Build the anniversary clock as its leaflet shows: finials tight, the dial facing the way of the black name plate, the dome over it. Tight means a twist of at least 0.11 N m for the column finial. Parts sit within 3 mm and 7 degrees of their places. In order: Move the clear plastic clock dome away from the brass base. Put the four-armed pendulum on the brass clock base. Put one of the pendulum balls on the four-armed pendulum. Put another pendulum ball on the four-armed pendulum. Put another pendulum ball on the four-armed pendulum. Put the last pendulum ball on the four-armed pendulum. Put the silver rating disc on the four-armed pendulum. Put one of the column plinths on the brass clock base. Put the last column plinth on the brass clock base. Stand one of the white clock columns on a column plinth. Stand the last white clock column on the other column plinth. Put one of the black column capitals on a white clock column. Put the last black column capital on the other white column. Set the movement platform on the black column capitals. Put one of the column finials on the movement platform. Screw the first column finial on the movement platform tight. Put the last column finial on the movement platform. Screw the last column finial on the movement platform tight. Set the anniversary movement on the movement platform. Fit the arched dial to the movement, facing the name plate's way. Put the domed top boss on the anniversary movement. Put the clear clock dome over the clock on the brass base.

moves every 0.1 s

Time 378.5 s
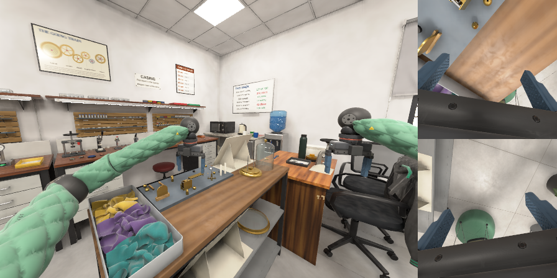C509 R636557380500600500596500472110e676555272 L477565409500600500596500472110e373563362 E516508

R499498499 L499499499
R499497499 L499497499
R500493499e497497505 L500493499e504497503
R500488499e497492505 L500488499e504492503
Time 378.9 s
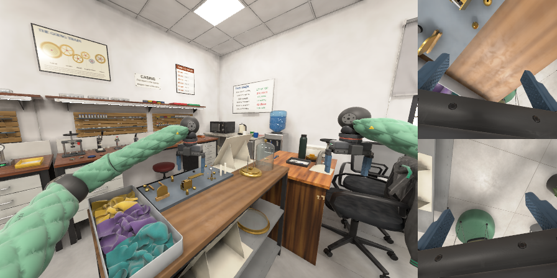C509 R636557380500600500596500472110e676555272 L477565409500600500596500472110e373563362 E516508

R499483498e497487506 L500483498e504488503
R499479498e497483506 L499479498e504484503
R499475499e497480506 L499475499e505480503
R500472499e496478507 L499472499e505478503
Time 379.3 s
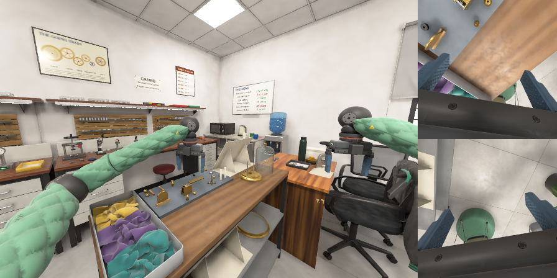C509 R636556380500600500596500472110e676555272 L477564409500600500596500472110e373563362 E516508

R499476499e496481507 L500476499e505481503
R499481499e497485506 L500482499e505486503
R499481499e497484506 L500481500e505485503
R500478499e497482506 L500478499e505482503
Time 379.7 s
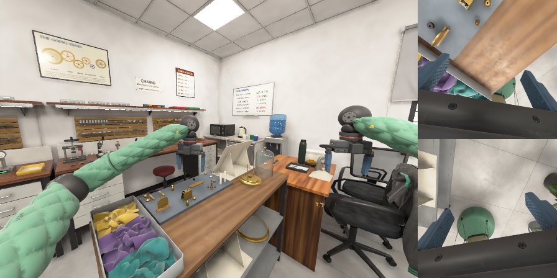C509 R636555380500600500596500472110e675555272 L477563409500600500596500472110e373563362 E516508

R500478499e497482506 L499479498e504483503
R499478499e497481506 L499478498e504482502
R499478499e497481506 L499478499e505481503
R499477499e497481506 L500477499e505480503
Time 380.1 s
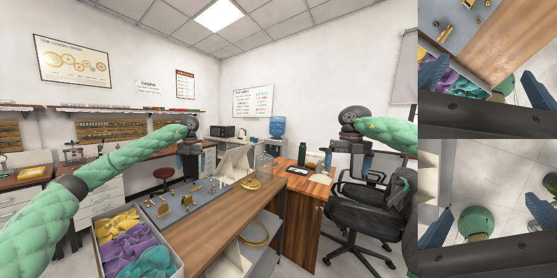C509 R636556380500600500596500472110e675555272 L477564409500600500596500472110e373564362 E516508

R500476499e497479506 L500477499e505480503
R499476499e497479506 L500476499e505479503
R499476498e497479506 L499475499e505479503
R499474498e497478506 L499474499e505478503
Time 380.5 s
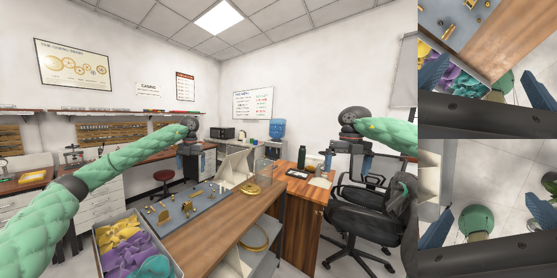C509 R636556380500600500596500472110e675556272 L477564409500600500596500472110e373564362 E516508

R500473499e497478507 L499474499e505478503
R500473499e496477507 L500474499e505478503
R499479499e497482506 L500479498e505482503
R499478499e497481506 L500478499e505482503
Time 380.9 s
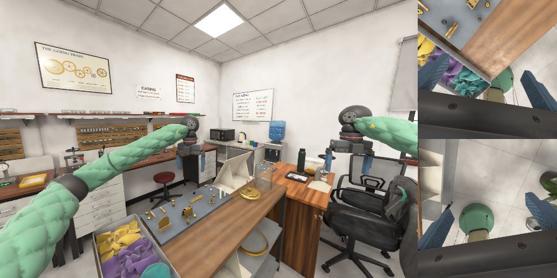C509 R636556380500600500596500472110e675555272 L477564409500600500596500471110e373563362 E516508

R499477499e497480507 L499477499e505480503
R499476498e497479506 L499476499e505479503
R499478498e497480506 L499478498e504480503
R500481499e497481505 L500482498e503482503
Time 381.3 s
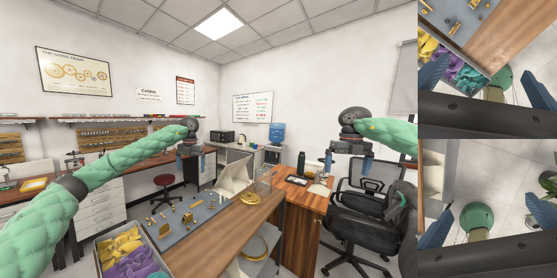C509 R635557379500600500596500472110e676556272 L477565408500600500596500471110e373564362 E516508

R500488499e497488506 L499488499e504489503
R500494499 L499493499
R499497499
hold
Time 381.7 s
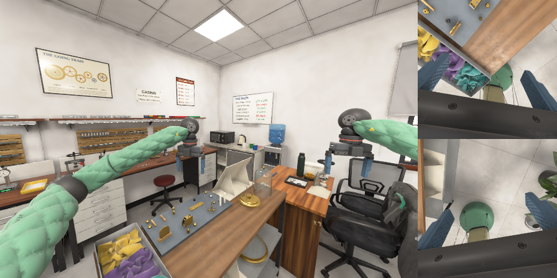C509 R636558380500600500596500472110e676555271 L477566409500600500596500472110e372564361 E516508

hold
hold
hold
E496512
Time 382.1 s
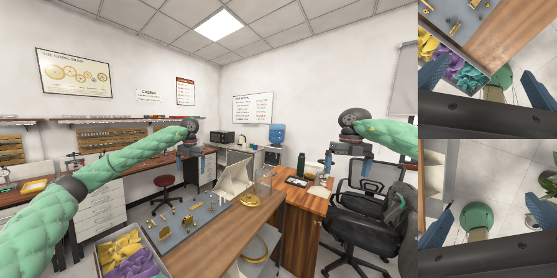C509 R635558379500600500596500472110e676555271 L477565408500600500596500472110e372563361 E516509

E486539
E473572
E464598
E461606
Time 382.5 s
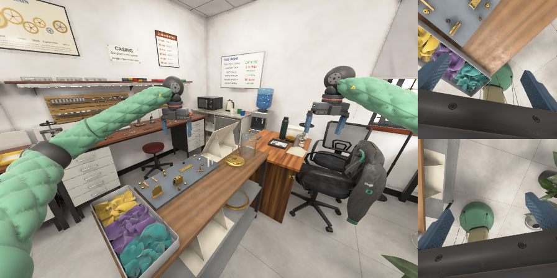C522 R622552391500600500598500480110e671549286 L462560406500600500598500480110e361558350 E511522

E466593
E476563
hold
hold
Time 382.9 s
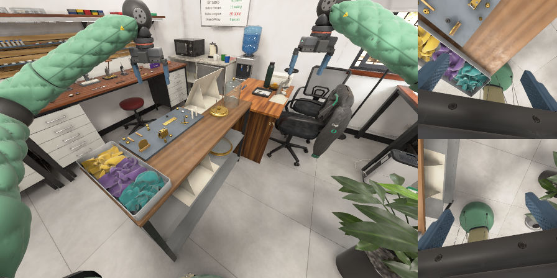C541 R601544407500600500600500492110e662542310 L440552403500600500600500492110e347550335 E504541

hold
hold
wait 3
B501499501
B503497502
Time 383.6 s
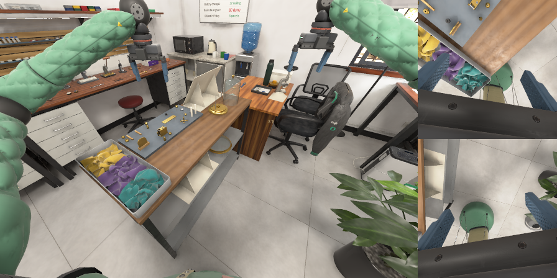C542 R600544408500600500600500492110e662542310 L439552403500600500600500492110e347550335 E504541

B505495504
B507493506
B509491507
B511488509
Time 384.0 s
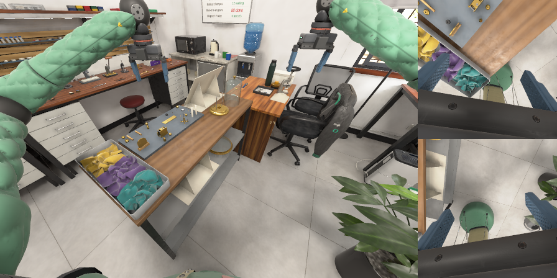C542 R600544408500600500600500492110e662542310 L439552403500600500600500492110e347550335 E504541

B513486511
B515484513
B517483514
B520481516
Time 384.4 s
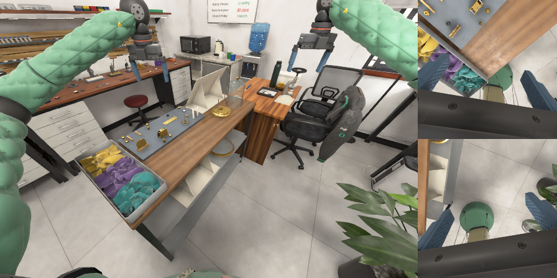C542 R600544408500600500600500492110e662542309 L439552403500600500600500492110e347550335 E504541

B521479517
B522477518
B524475520
B526474521
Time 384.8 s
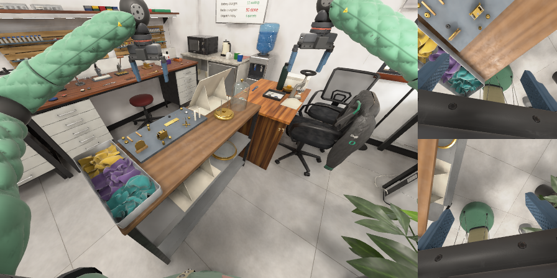C542 R600544408500600500600500492110e662542311 L439552403500600500600500492110e347550335 E504541

B527473521
B529471523
B529471524
B530470524
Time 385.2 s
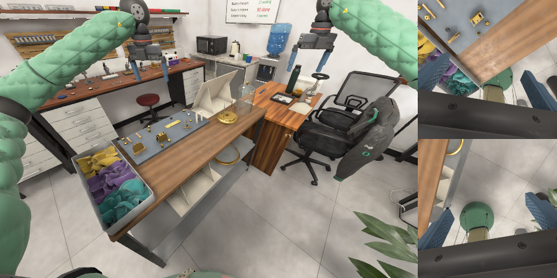C542 R600544408500600500600500492110e661541308 L439552403500600500600500492110e346550335 E504541

B531469524
B532468526
B532468526
B533466527
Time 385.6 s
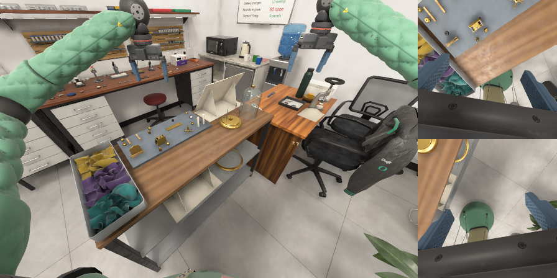C542 R600544408500600500600500492110e661542307 L439552403500600500600500492110e346550335 E504541

B533467527
L500499499 B534467527
B534467527
B533467527
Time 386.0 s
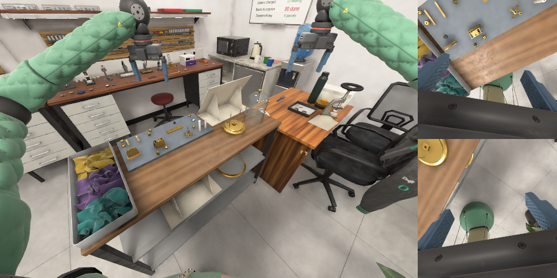C542 R600544408500600500600500492110e661542307 L439552403500600500600500492110e346550335 E504541

B533467526
B531468525
B531469525
B531469526
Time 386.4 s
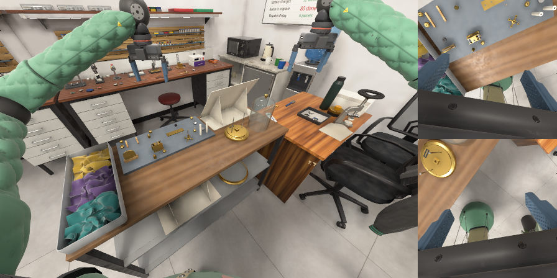C542 R600544407500600500600500492110e661541307 L439552403500600500600500492110e346550335 E504541

B530470524
B529471523
B528472522
B526474521
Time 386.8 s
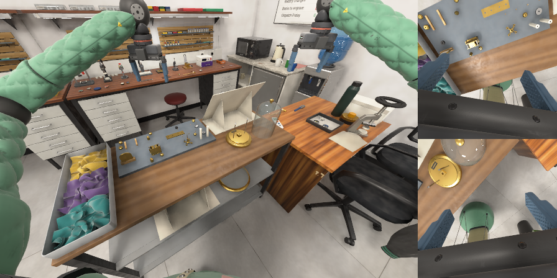C542 R600544407500600500600500492110e661541307 L439552403500600500600500492110e346550334 E504541

B525475521
B523477519
B522478518
B519480516
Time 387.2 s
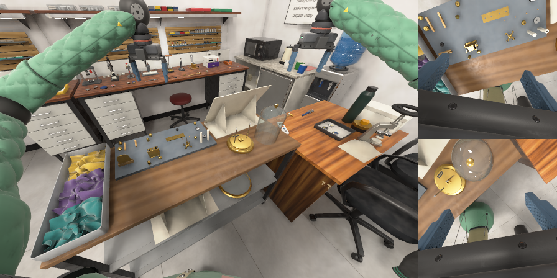C542 R600544407500600500600500492110e662541310 L439552403500600500600500492110e346550334 E504541

R499498499 B518481515
B516484512
B514486511
B512488510
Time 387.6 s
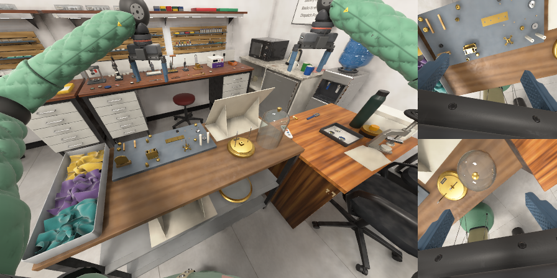C542 R600544407500600500600500492110e662541309 L439552402500600500600500492110e346550334 E504541

B510490508
B508492507
B505494505
B503496503
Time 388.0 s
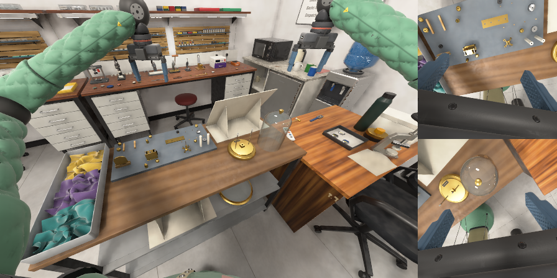C542 R600544407500600500600500492110e662541310 L439552402500600500600500492110e346550334 E504541

hold
hold
hold
hold
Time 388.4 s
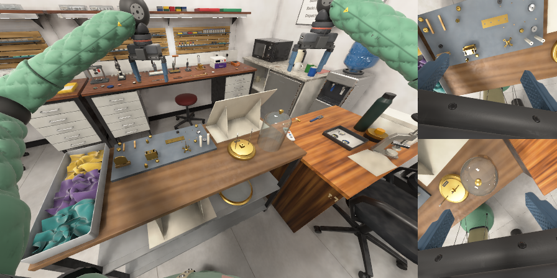C542 R600544408500600500600500492110e662541310 L439552403500600500600500492110e347550335 E504541

hold
hold
hold
hold
R492500496500500500460e495494505
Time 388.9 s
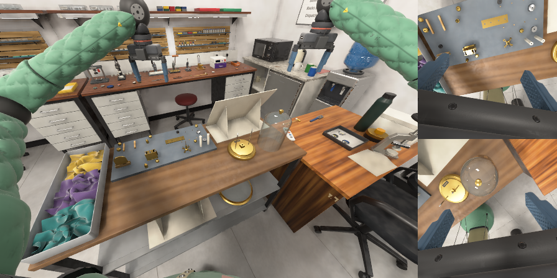C542 R600544408500600500600500492110e662541310 L439552403500600500600500492110e347550335 E504541

R485505495500500500460e496489503
R482521495500500500460e499486499
R485538496500500500460e503488494
R490550496500500500475e504501495
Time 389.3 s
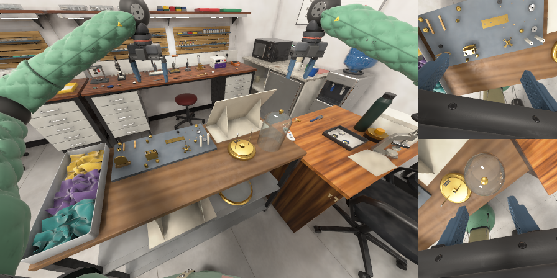C542 R595550406500600500600500492060e664536307 L439552403500600500600500492110e347550335 E504541

R494552497
R498553498
R499550499
R499536499
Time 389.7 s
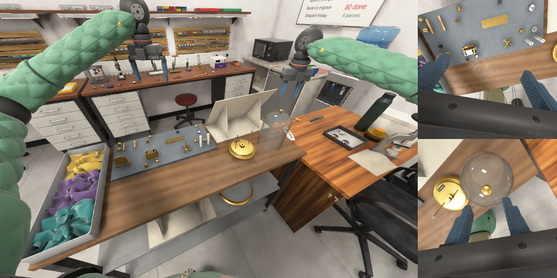C542 R593575406500600499600500492045e666543305 L439552403500600500600500492110e347550335 E504541

R498522498
R499510498
hold
hold
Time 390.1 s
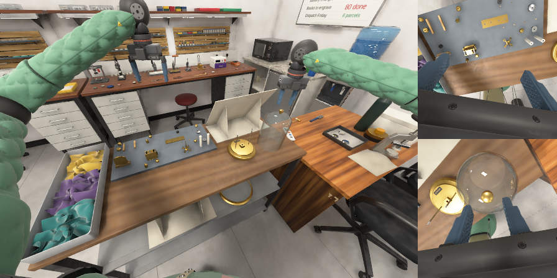C542 R592581406500600500600500492045e667546305 L439552403500600500600500492110e347550335 E504541

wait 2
L500499499
R500497498
hold
R499497498
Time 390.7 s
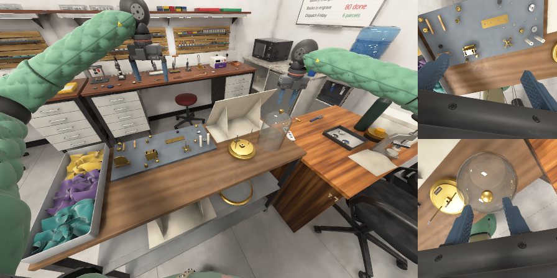C542 R592581406500600500600500492045e667546305 L439552403500600500600500492110e347550335 E504541

hold
hold
hold
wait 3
R500506499501500500492
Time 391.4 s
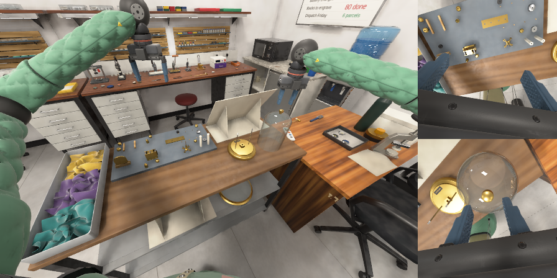C542 R592581406500600500600500492045e667546305 L439552403500600500600500492110e347550335 E504541

R500515499
R500522499e498508503
R500523499
R500519499
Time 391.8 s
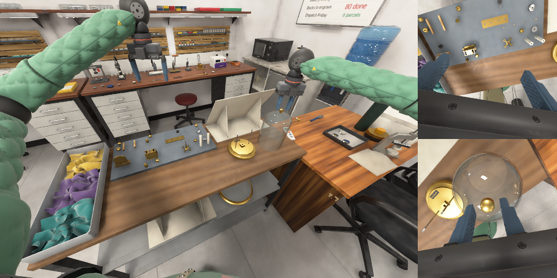C542 R592590406500600500600500492037e667547304 L439551403500600500600500492110e347549335 E504541

R500513499
hold
R499500499
R499498499500500500474
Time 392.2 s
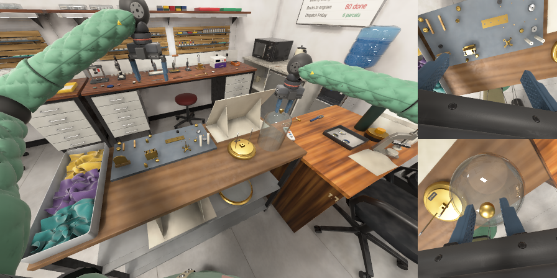C542 R592592406500600500600500492037e668549304 L439551403500600500600500492110e347549335 E504541

hold
hold
hold
R500498499
R500492499
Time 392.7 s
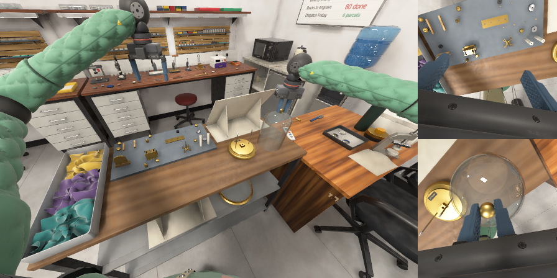C542 R592592406500600500600500492021e668549304 L439551403500600500600500492110e347549335 E504541

R500486499
R499487498
R499492498
hold
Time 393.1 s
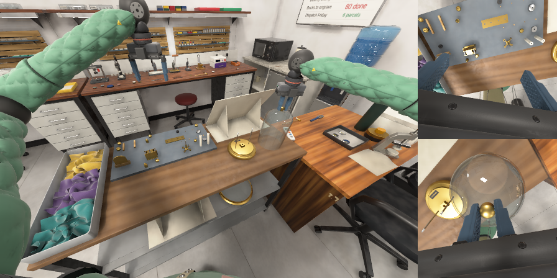C542 R592589406500600500600500492021e668548304 L439551403500600500600500492110e347549335 E504541

hold
R508496498
R518496496
R527495494
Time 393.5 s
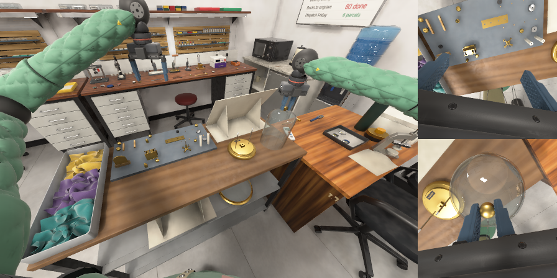C542 R597589405500600500600500492021e669548302 L439551403500600500600500492110e347549335 E504541

R528497493
R525501494
R518506496
R510507498
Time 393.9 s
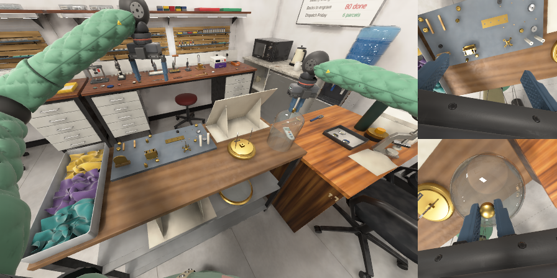C542 R607591403500600500600500492021e673549296 L439551403500600500600500492110e347549335 E504541

R502506499
R499502499
hold
hold
R499499498500500500514
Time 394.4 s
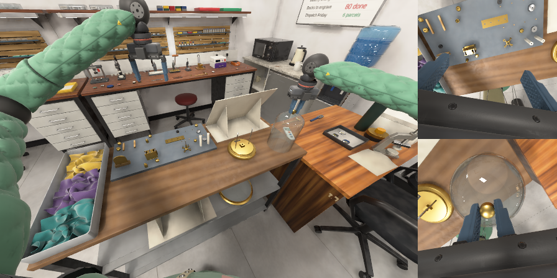C542 R607592403500600500600500492021e673550295 L439551403500600500600500492110e347549335 E504541

R499499499500500500513
hold
hold
hold
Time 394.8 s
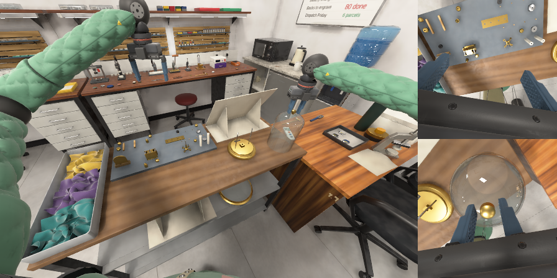C542 R607593404500600500600500492034e673550295 L439551403500600500600500492110e347549335 E504541

hold
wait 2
R499488498e496495507 L506504495500500500460e503493502
R500476498e495490507 L515511492500500500460e501488501
R501460497 L522523488500501500460e501483500
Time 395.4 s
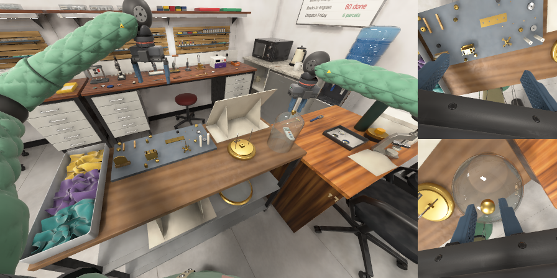C542 R607589403500600500600500492034e673548295 L442554401500600500600500492100e346547334 E504541

R505452494500501500540 L527535486500501500460e501484500
R517456484500504500540 L529541485500500499460e506496505
R530469473500507500540 L530543485500500499474e510510510
R539486465500508500540 L528545487500501500500
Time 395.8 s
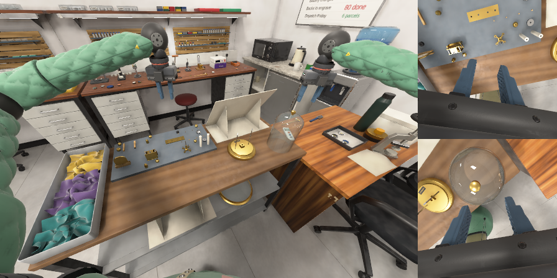C542 R614573397500600500599500487063e677543289 L454571396500600500600500492034e347544335 E504541

R542493463500509500540 L525546488
R544498461500509500535 L521550490
R543499461500509500500 L516551491
R542498461500509500500 L511553493500501499500
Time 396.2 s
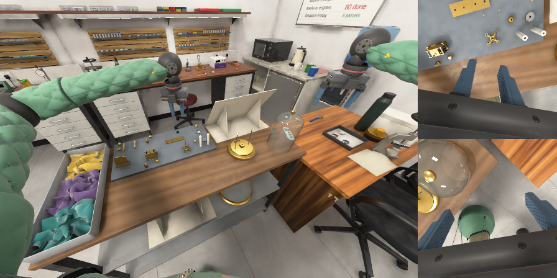C542 R629572384500600501597500476110e685546270 L462589393499600500600501491034e350554338 E504541

R541498462499509500500 L507551495e506524504
R541498462499509500500 L505551496e505522503
R542498462500510500500 L503548497
R542498462500509500500 L501538498
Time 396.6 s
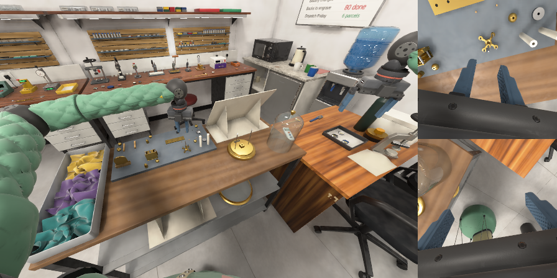C542 R647572368500600501593501463110e691548249 L466611391500600499599500490034e351563339 E504541

R539498465500508499500 L500523499
R530498472499506499500 L499511500
R518499482499504500500
R507499492500502500500
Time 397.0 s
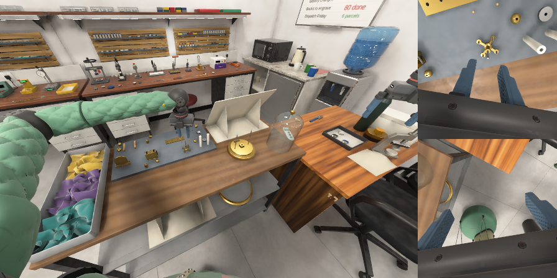C541 R662572355500600500588500453110e692549236 L466620391500600500599500490034e350566339 E504541

hold
R499498499
hold
L499498498
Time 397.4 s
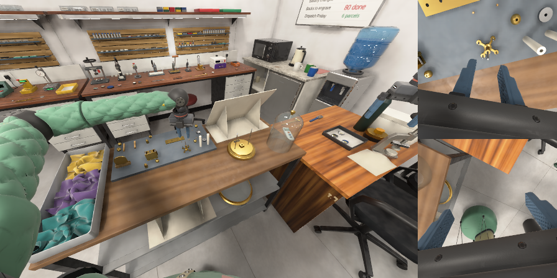C541 R663572354500600501588500453110e692550235 L466620391500600499599500490034e351566339 E504541

hold
L499498498
R498497499 L498497497
hold
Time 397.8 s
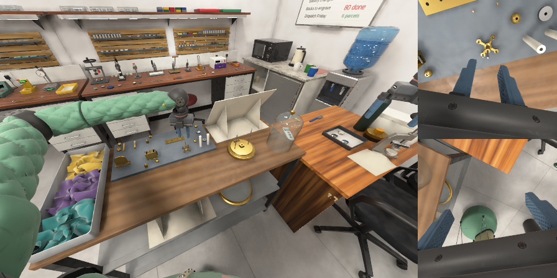C541 R663572354500600501588500453110e692550235 L466620391500600500599500490034e350566339 E504541

hold
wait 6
L499499500
hold
hold
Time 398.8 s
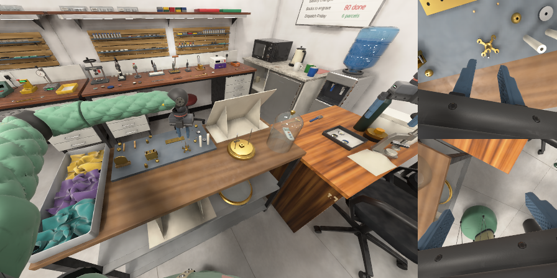C541 R663572354500600501588500453110e692550235 L466620391500600500599500490034e350566338 E504541

hold
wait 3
L499508501501500500492
L500518502
L501525502
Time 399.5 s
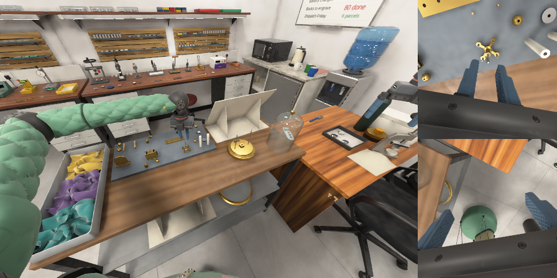C541 R663572355500600501588500453110e692550235 L466625392500600500599500490026e351568339 E504541

R498498499 L500527501
L499527500
L499526499
L499520499
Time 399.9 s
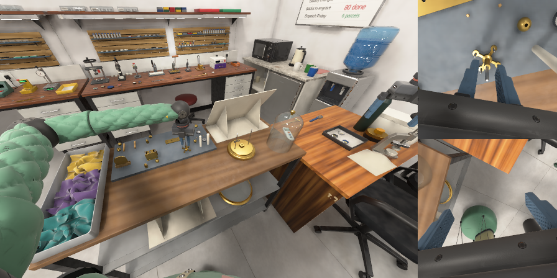C541 R663572354500600501588500453110e692549235 L466637392500600500600500490026e351573338 E504541

L499513499
L500506499
hold
L499498499
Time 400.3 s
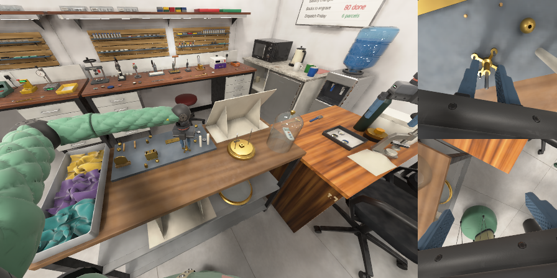C541 R663572354500600501588500453110e692549235 L466639392500600500599500490026e352575338 E504541

L499498499501501500474
hold
L499499499500500500500
hold
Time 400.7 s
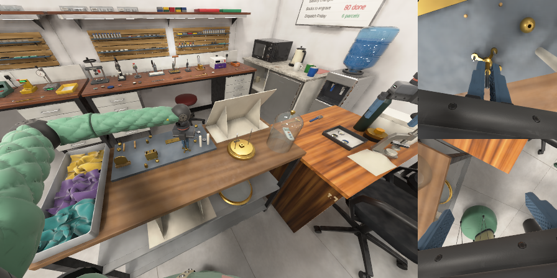C541 R663572354500600501588500453110e692550235 L466639392500600501599500490009e352575338 E504541

L499498499
L499493499
L499487499
L499477499
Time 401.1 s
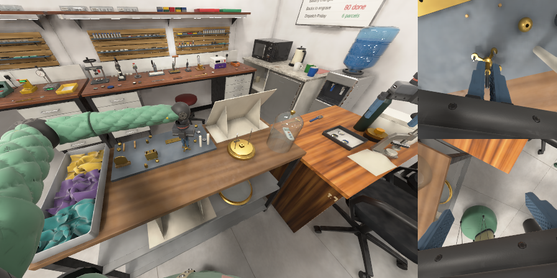C541 R663572354500600501588500453110e692549235 L466636392500600501599500490009e352574338 E504541

L499470498e503486505
L499469499
L499473499
L499485499
